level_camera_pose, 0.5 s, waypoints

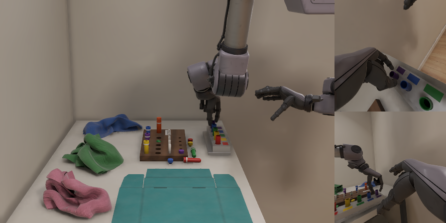R 360 401 1618, -89 44 -6, -36 -62 70, 96, tips 15 -12 123, 26 105 124, 5 106 125, -16 106 122, -40 102 103. L 170 469 1653, 2 100 2, -43 3 -90, 15, tips 15 -25 125, 22 -68 125, 5 -43 73, -11 -40 65, -27 -38 59. Base. Camera 533, 0 25 97, 100 0 0
R590600655411544494464438570096t500500500i500500500m500500500r500500500l500500500 L543617663502600502457503410015t500500500i500500500m500500500r500500500l500500500 B500500500

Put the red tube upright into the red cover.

R590600654 L536612645508600503473505404009t500495499i500503500r500500501
